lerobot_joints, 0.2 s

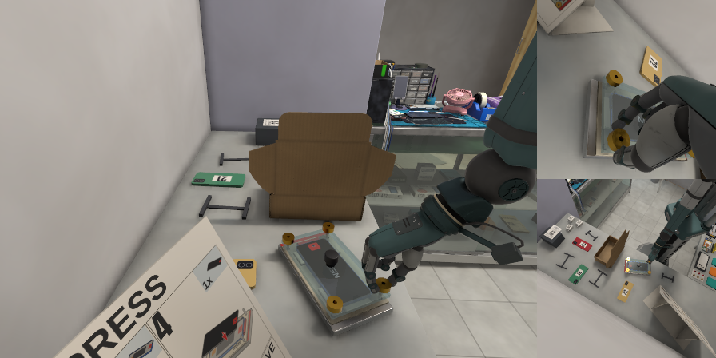R joints -34 32 141 -30 0, 387 241 55, 0 0 -100, 83 56 0, 6, tips 6 32 124, 24 61 126, 6 45 71. Torso joints 722. Base. Camera 291 636 452, 59 -64 -49, -73 -68 1
{"j1.pos": -34.3, "j2.pos": 32.4, "j3.pos": 140.7, "j4.pos": -30.0, "j5.pos": 0.0, "grip.pos": 6, "thumb_x.pos": 5.7, "thumb_y.pos": 31.9, "thumb_z.pos": 124.3, "index_x.pos": 24.2, "index_y.pos": 61.2, "index_z.pos": 126.1, "middle_x.pos": 6.2, "middle_y.pos": 44.9, "middle_z.pos": 70.6, "t1.pos": 721.5, "forward.pos": 0.0, "left.pos": 0.0, "turn_left.pos": 0.0}

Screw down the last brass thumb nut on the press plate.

{"j1.pos": -34.2, "j2.pos": 32.4, "j3.pos": 140.7, "j4.pos": -30.0, "j5.pos": -0.1, "grip.pos": 0, "thumb_x.pos": 17.8, "thumb_y.pos": 41.4, "thumb_z.pos": 121.4, "index_x.pos": 19.1, "index_y.pos": 50.5, "index_z.pos": 122.1, "middle_x.pos": 6.1, "middle_y.pos": 44.8, "middle_z.pos": 70.6, "t1.pos": 721.5, "forward.pos": -0.1, "left.pos": 0.0, "turn_left.pos": 0.0}
